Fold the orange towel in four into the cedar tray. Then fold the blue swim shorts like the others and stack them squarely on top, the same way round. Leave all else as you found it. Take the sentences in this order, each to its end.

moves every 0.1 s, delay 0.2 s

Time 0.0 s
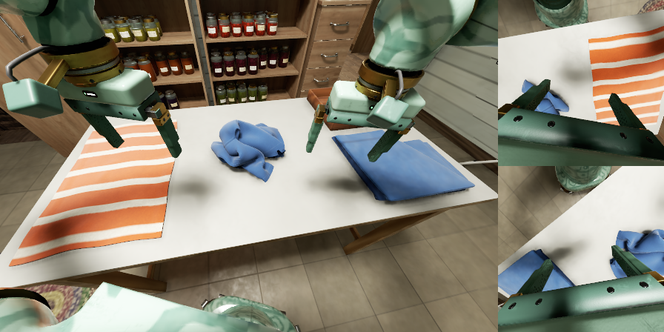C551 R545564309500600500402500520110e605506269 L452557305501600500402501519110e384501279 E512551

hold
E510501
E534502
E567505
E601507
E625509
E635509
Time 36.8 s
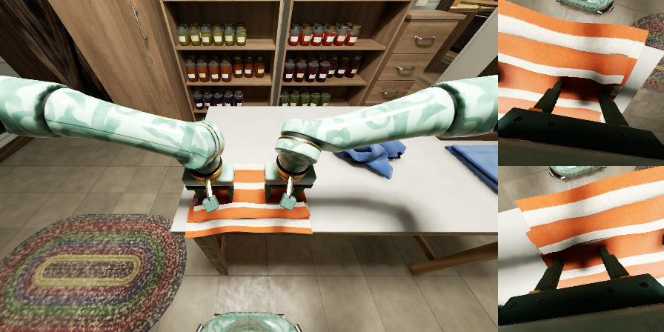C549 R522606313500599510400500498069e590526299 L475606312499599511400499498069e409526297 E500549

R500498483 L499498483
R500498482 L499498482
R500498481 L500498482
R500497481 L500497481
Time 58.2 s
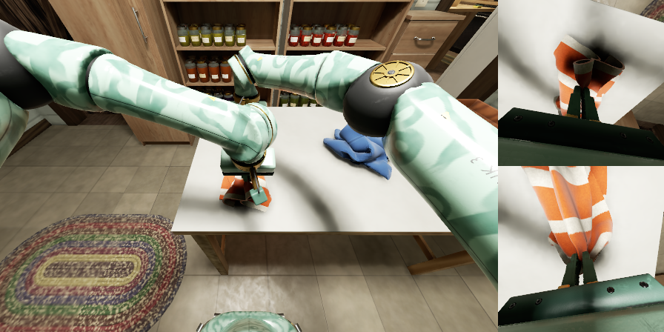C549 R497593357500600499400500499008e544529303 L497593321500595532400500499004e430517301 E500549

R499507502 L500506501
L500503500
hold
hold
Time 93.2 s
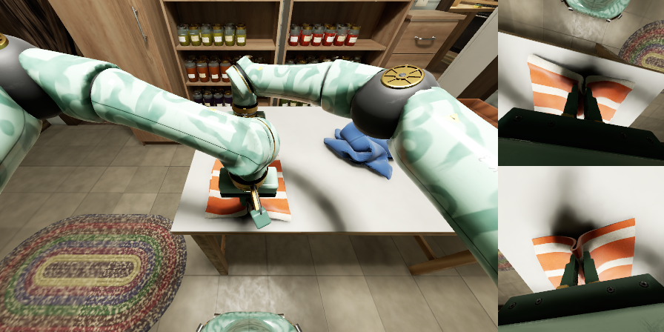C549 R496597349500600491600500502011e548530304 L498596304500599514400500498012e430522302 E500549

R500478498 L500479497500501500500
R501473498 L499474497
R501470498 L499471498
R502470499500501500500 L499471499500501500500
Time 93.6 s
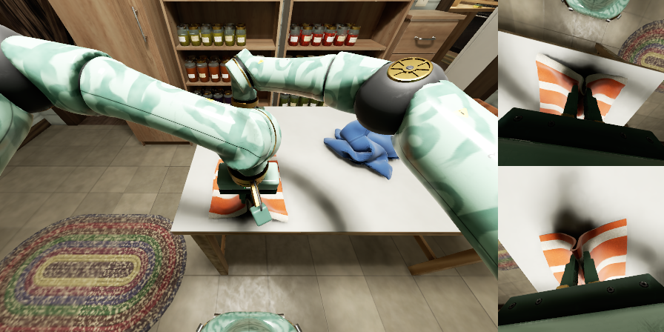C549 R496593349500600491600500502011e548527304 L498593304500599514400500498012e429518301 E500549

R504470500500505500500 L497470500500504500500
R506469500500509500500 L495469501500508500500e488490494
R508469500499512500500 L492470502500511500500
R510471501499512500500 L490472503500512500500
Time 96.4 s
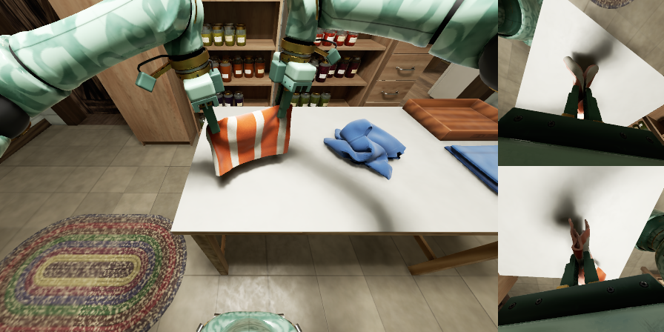C549 R519563350488599496532500405011e575512299 L477563336513599504469501595011e411529298 E500549

R502499496499514500500 L498500518500513500500
R501499497500512500500 L499500515501512500500
R501499497500509501500 L500499511501509500500
R501499497500506501500 L500499507501506500500
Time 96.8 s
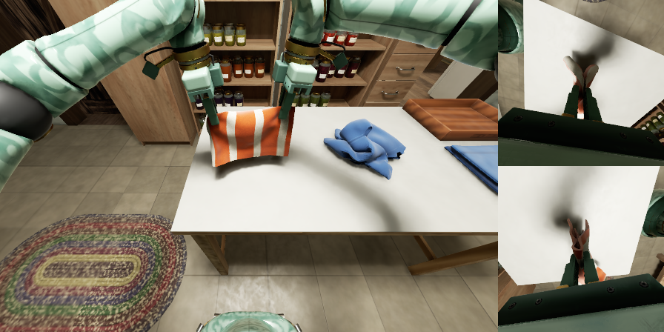C549 R520563349487599498511500401011e578512298 L476563344514599500489501599011e416531300 E500549

R500500498500503500500 L500499504
hold
L500499499500501500500
hold
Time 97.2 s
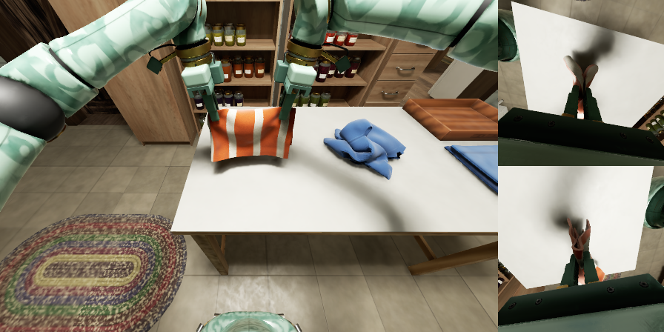C549 R520563349486599500502500400011e580512298 L475563348514599500498500600011e418532301 E500549

L500499499
hold
hold
hold
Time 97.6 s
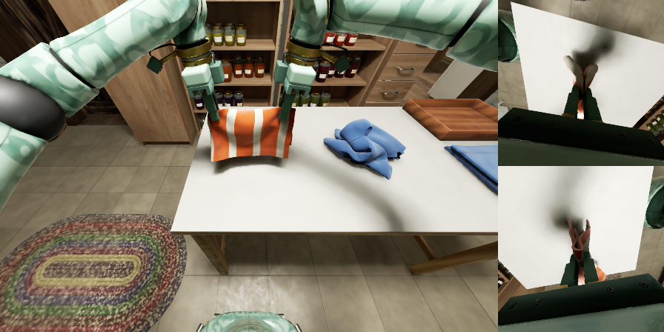C549 R520563349486599500502500400011e580512298 L475563348514599500499501600011e419532301 E500549

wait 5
E496499
E477495
E447487
E412477
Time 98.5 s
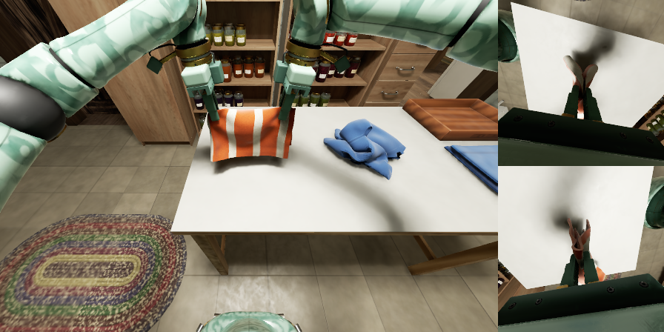C549 R520563349486599500502500400011e580512298 L475563348514599500499501600011e419532301 E500549

E383469
E365464
E362464
E374467
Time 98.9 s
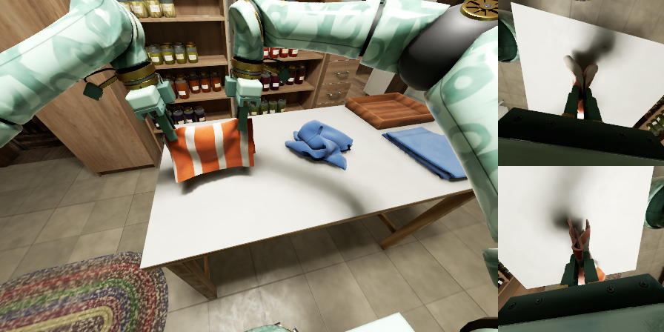C545 R485565349487599496531500405011e557513318 L442565335513599504469501595011e401534274 E483544

E401474
E437483
hold
hold
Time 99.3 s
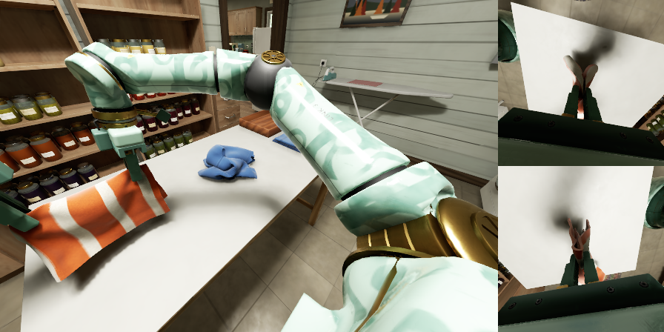C536 R426568322491599489576500435011e503516333 L396568288509599510425501566011e393536215 E452536

hold
hold
hold
hold
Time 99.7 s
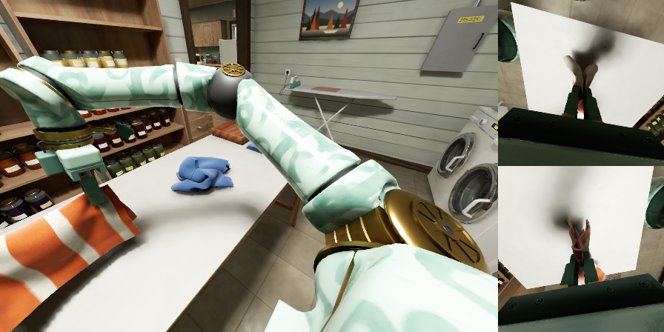C535 R416569313492599488583500444011e492517333 L390569276508599511418501557011e395537203 E446534

R500494501502501503500 L499494501502500502500
R498488502504501506500 L498488502504500505500
R497481503506501509500 L497481502507501509500
R495477503507500511500 L495477503508500511500
R494475504508500512500 L494475504509500512500
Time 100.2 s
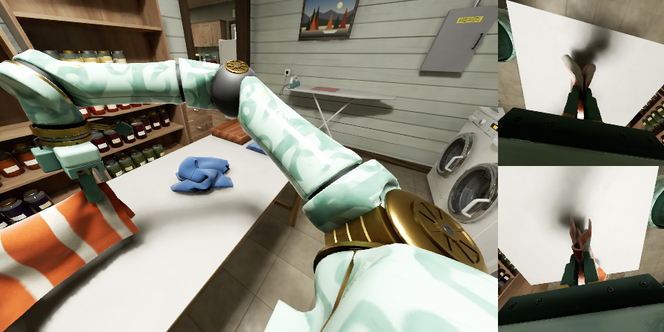C535 R415567314488599491582505443011e493516333 L390566277505599513418496557011e395536202 E446534

R494474504509500512500 L494475504509500512500
R495474504509500512500 L494474504509500512500
R495474504509500512500 L494475504509500512500e499498497
R495477504508500512500 L495477504508500511500e499500498
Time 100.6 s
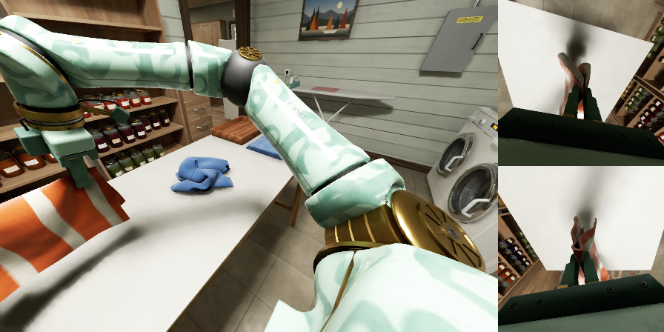C535 R413557315473596502580524445011e498511334 L387557278489596525420476555010e395534200 E446534

R496481504507500510500 L495481503507500510500
R497485503505500508500 L496485502505500508500
R498488501504500505500 L498489501504500505500
R499493500502500503500 L500494501503500503500
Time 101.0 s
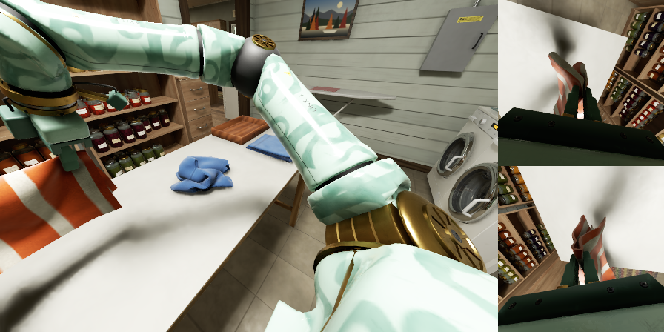C535 R411547317458590512575542449011e502507334 L385547280474590535425458552010e394532198 E446534

hold
hold
hold
hold
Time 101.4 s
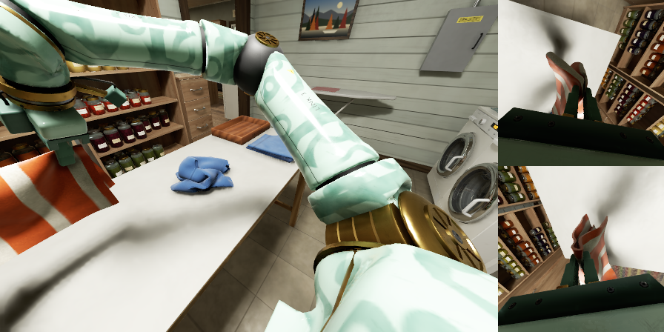C535 R410544317453587515573547450011e503506335 L384544280470587539428453550010e394532198 E446534

E502501
E515503
E542507
E577512
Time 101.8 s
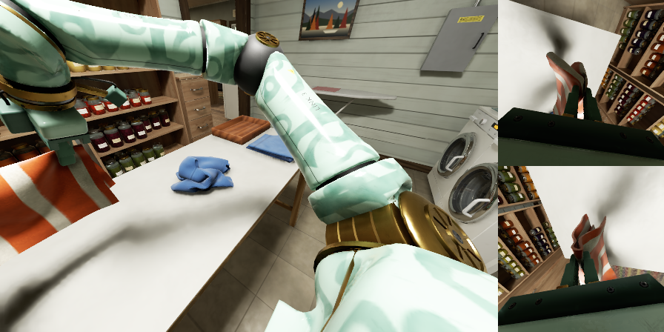C535 R410544318454587515572547450011e504506335 L385544281470587539428453551010e394532198 E446534

E609517
E631521
E639522
E631521
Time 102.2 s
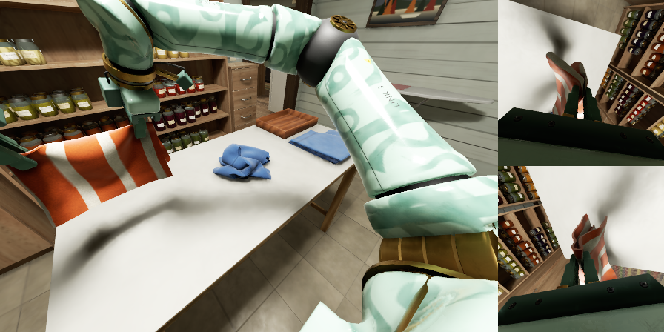C538 R443543342461587528553547429011e537505328 L407543315484587546447453571010e390531233 E464537

E609517
E574512
hold
hold
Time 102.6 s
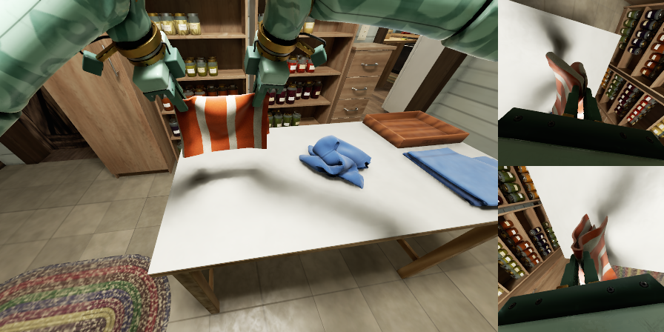C542 R508541356480587545510547412011e582503297 L463541351509587548490453588010e407529289 E495542

hold
hold
hold
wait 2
B500499500
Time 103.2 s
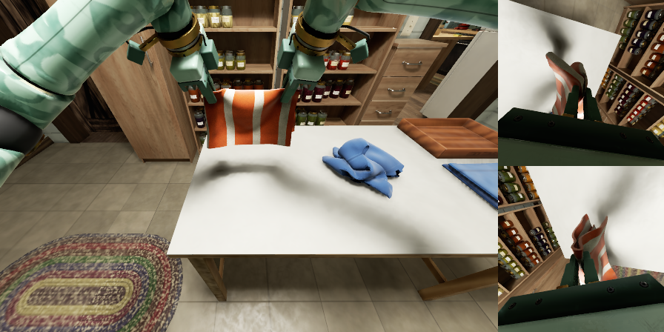C543 R520541355485587546502547412011e588503289 L475541354514587547499453588010e413529298 E500543

B501495500
B501490500
B502484500
B503479500
B503474500
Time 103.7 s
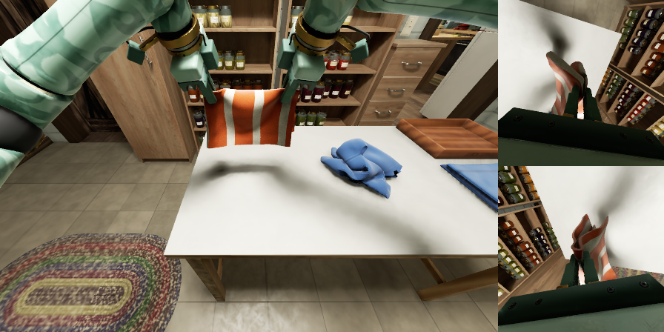C543 R520541355485587546502547412011e587503289 L475541354514587547499453588010e413529298 E500543

B504469500
B505464500
B505459499
B505454499
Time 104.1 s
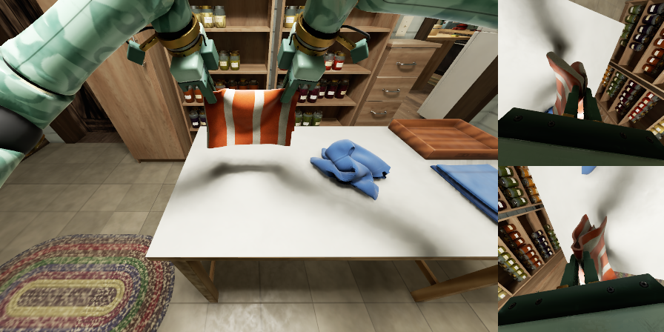C543 R520541355485587546502547412011e586503289 L475541354514587547499453588010e412529298 E500543

B506450500
B507446500
B508442499
B508439499
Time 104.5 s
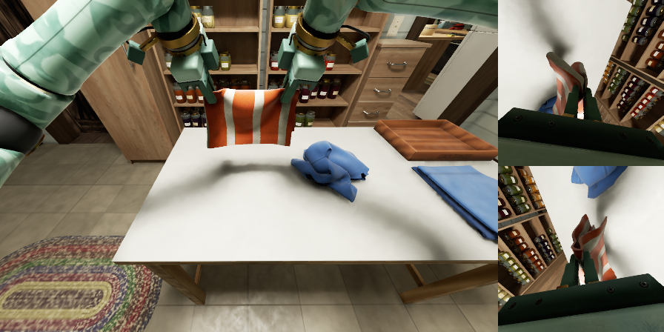C543 R520541355485587546502547412011e588503289 L475541354514587547499453588010e413529298 E500543

B508436500
B509433500
B509431499
B509428499
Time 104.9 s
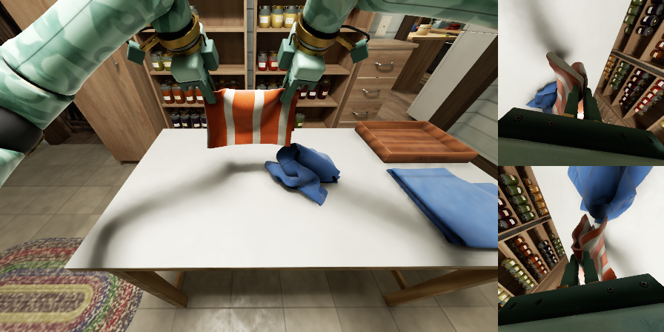C543 R520541355485587546502547412011e585503289 L475541354514587547499453588010e410529297 E500543

B509426500
R501499499 B510425500
B510424499
B510423499
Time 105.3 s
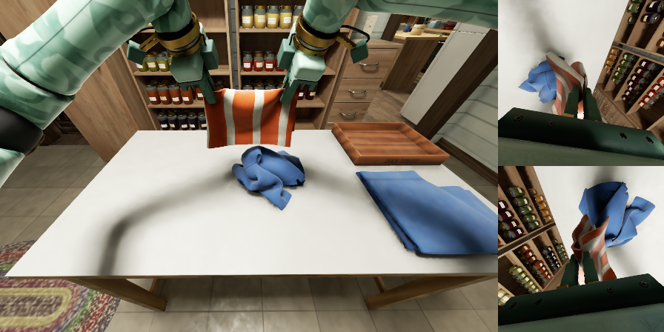C543 R520541355485587546502547412011e584503289 L475541354514587547499453588010e409529297 E500543

B510423499
B510423500
B510423500
B510424499
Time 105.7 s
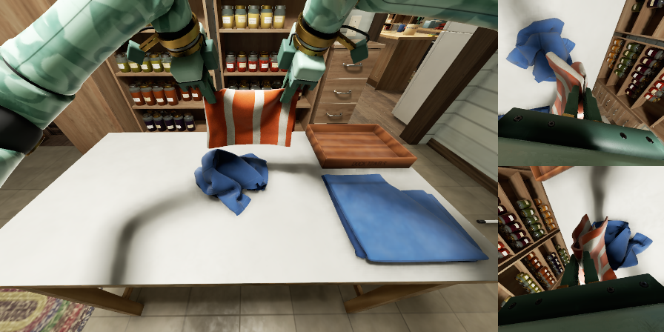C543 R520541355485587546502547412011e584503288 L475541354514587547499453588010e409529297 E500543

B509426499
B509427500
B509429500
B509432499
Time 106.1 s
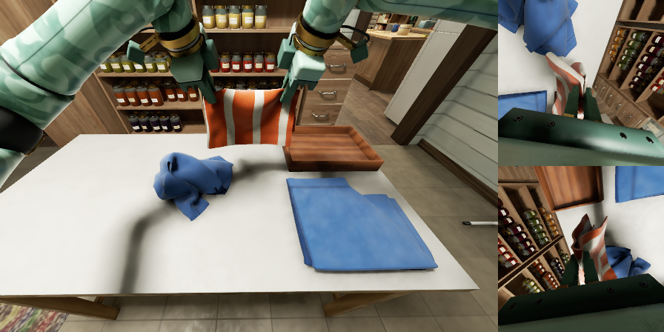C543 R520541355485587546502547412011e584503288 L475541354514587547499453588010e410529297 E500543

B509434499
B508437499
B507440500
B507444500
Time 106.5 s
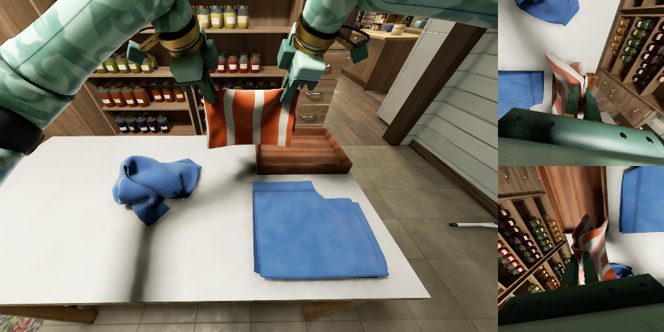C543 R520541355485587546502547412011e584503288 L475541354514587547499453588010e410529297 E500543

B507448500
B506452499
B506456499
B505461500
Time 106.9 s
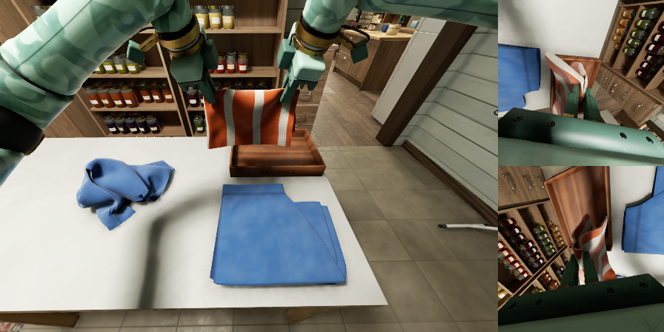C543 R520541355485587546502547412011e585503289 L475541354514587547499453588010e411529297 E500543

B504465500
B504471500
B504476500
B502481500
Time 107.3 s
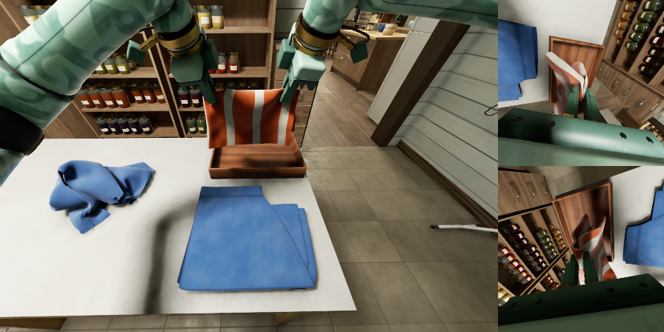C543 R520541355485587546502547412011e586503289 L475541354514587547499453588010e412529298 E500543

B501486500
B501491499
hold
hold
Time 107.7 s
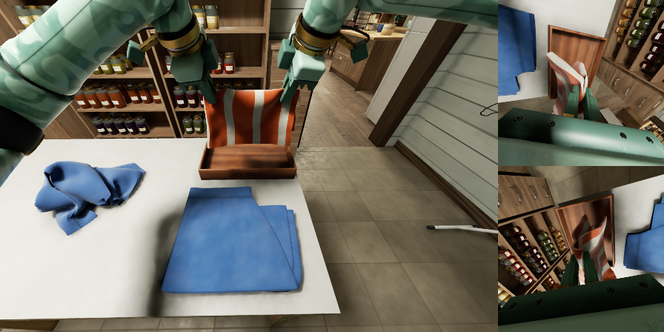C543 R520541355485587546502547412011e588503289 L475541354514587547499453588010e413529298 E500543

hold
hold
hold
hold
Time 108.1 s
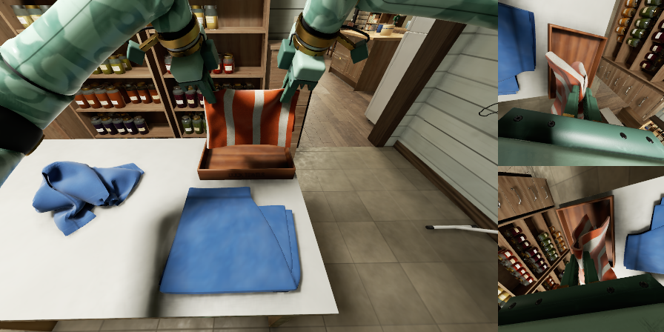C543 R520541355485587546502547412011e588503289 L475541354514587547499453588010e414529298 E500543

hold
hold
hold
hold
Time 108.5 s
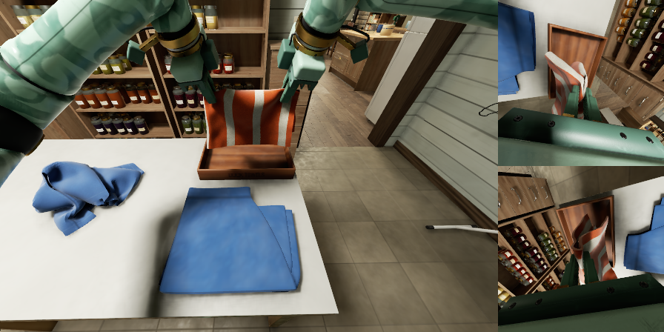C543 R520541355485587546502547412011e588503289 L475541354514587547499453588010e413529298 E500543

hold
hold
hold
hold
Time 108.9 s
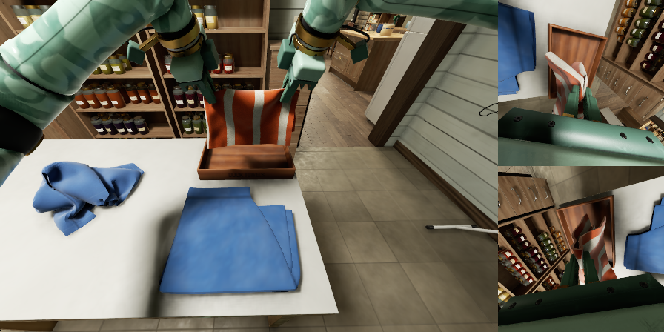C543 R520541355485587546502547412011e588503289 L475541354514587547499453588010e413529298 E500543

hold
hold
hold
R499499505502500500500 L499499504502500500500
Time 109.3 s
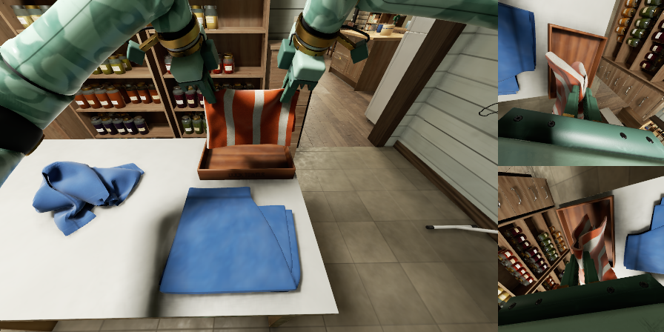C543 R520541355485587546502547412011e588503289 L475541354514587547499453588010e413529298 E500543

R499499511503500500500 L499500511503500500500
R498501518504500500500 L498501518504500500500
R498501523505500500500 L498501523505500500500
R497502525506500500500 L497501525506499500500
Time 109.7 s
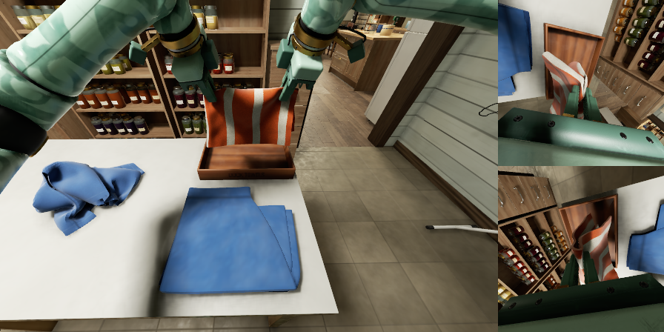C543 R520541357485587548502549413011e587504290 L475541356514586548499451587010e414530298 E500543

R498502525507500500500 L498502525506499500500
R498502525507500500500 L498503524507500500500
R498503525507500500500 L498503524507500500500
R498503525506500500500 L498504524507499500500
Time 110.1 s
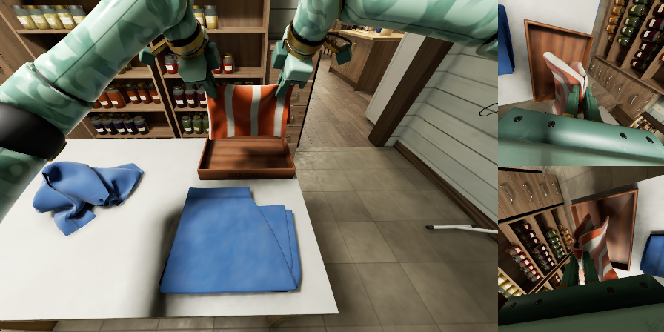C543 R518542369485582554502555417011e583506293 L473542368513583555498445584010e417533300 E500543

R498504524506500500500 L498503524507499500500
R499504524507500500500 L499504524506499500500
R499505523507500500500 L499504523506500500500
R499505523506500500500 L499504523507500500500
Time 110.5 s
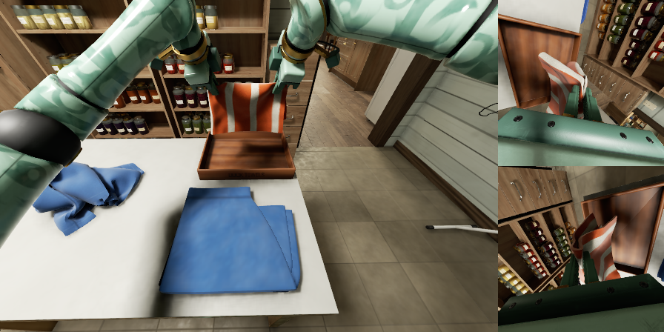C543 R517544379485578561502562421011e579510296 L472544378512578561498438579010e420537301 E500543

R499505523506500500500 L499505524507500500500
R499506524507500500500 L500507524507499500500
R500507525507500500500 L500507525507499500500
R500508526507500500500 L501508526507500500500
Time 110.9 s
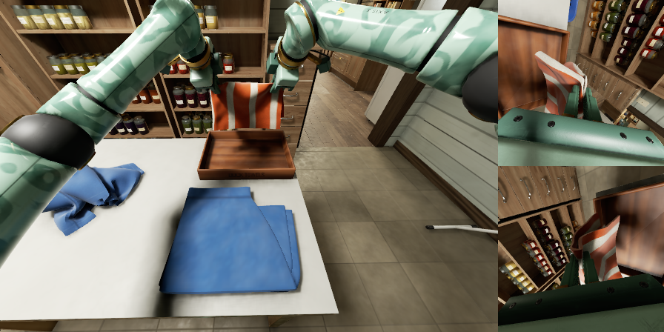C543 R517547389484573567502568426011e574514299 L472547388512573567499433574010e424539302 E500543

R499509526507500501500 L500510526507500499500
R500511525507500501500 L500512525507500499500
R500513524506500500500 L500513524507500500500
R500514522506500500500 L500513522507500500500
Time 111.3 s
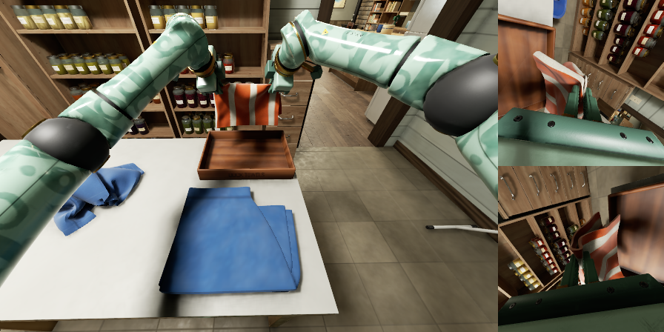C543 R516551400484567572502574432011e569520301 L471551399512567573498427568010e429541303 E500543

R499514519507501500500 L500514519507500500500
R499515515507501500500 L500515515506500500500
R500516511506500500500 L500516511505500500500
R501520508 L500519508
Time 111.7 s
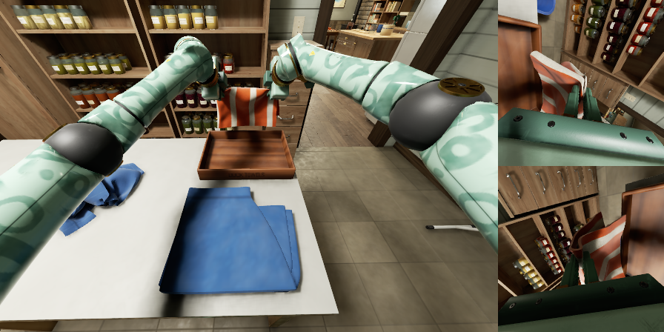C543 R516557409484561578502579438011e562528303 L471557408512561578499421562010e433543303 E500543

R500523507 L500523506502500499500
R499526505 L500526504
R499525503 L500526503
R501522499499500500500 L501522499499499500500
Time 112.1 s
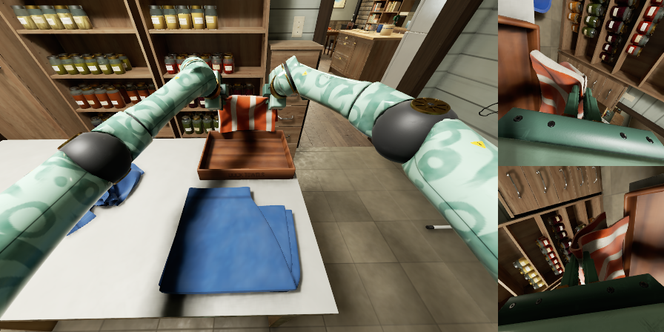C543 R516567413484558580502581441011e559534304 L471567412512558580499419559010e435547303 E500543

R501518494498500500500 L501518494498499500500
R500515486496500500500 L500515486496500500500
R500513479495500500500 L499513479495501500500
R500512475494500500500 L499511474494500500500
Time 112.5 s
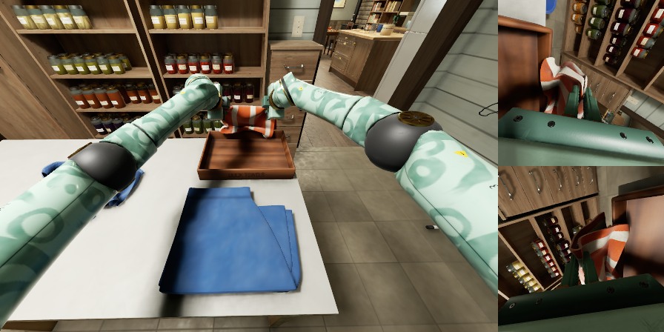C543 R516576412484560578502580439011e559539305 L471576411511560579498420561010e436552302 E500543

R501512473494500500500e522491498 L500511473494500500500
R501512474494500500500 L501512475494500500500
R501512475494500500500 L500512476493500500500
R500513476493500500500 L500512477493500500500e487505497
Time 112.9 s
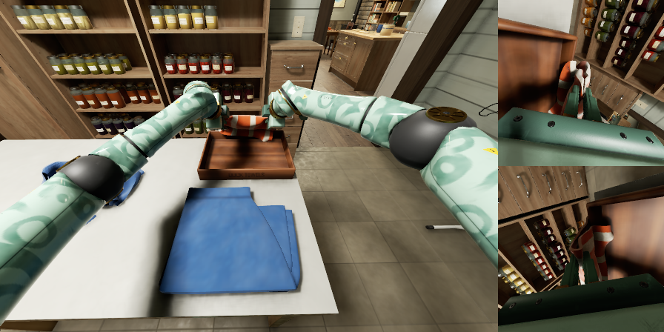C543 R516581403484565574501575434011e568537304 L471581402512565575498425566010e428558301 E500543

R500512477493500500500 L500512477493501500500
R500511477493500500500 L500512477493500500500
R500511477493500500500 L500512477493500500500
R501513477493500499500 L500512477493500500500
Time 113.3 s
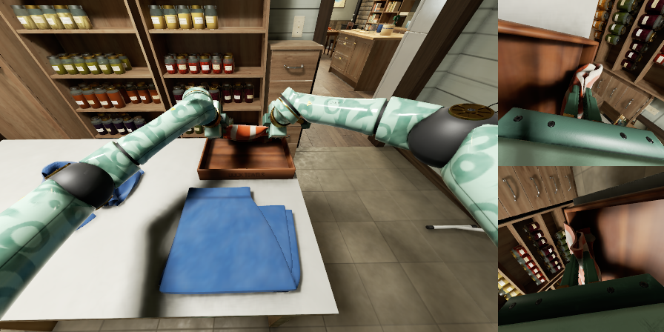C543 R517587392484572568502569427010e575536303 L472587391512572568498431573010e422561299 E500543

R501514479494500499500 L500513478493500500500
R500513481494500500500 L500513480494500500500
R500511483495500500500 L501511483495501500500
R500508487496499500500 L501509487496501500500
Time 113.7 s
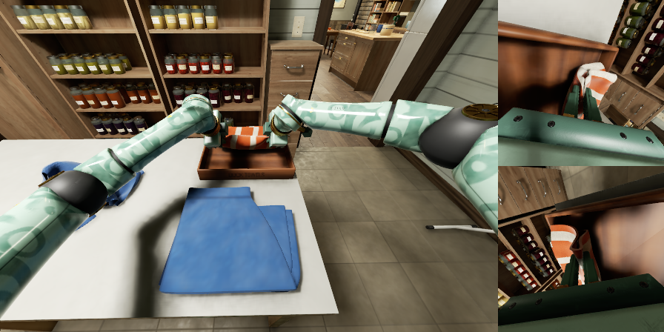C543 R517592384485578561502562422010e578535302 L472592382512578562498438579010e418564297 E500543

R500505491497500500500 L500506491497500500500
R500502495498500500500
hold
L500499499499500500500
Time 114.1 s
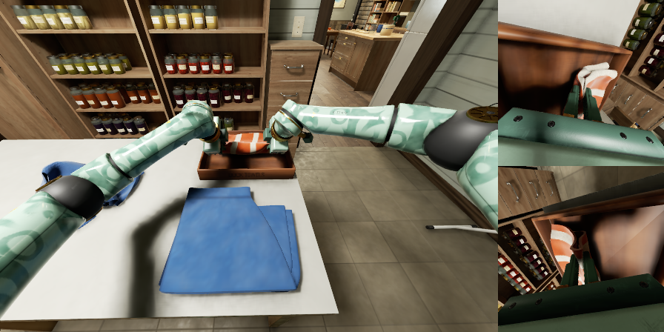C543 R517596379485580557502558419010e580536302 L472596378512581558498442581010e416566296 E500543

R500499499499500500500
hold
hold
hold
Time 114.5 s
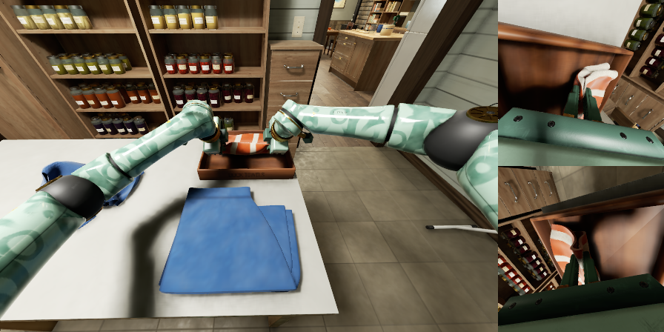C543 R517596379485581557502558418010e580536302 L472596377512581557498443582010e416566296 E500543

hold
hold
L501499500
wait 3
R500502496 L499501495
R501504492 L499503491
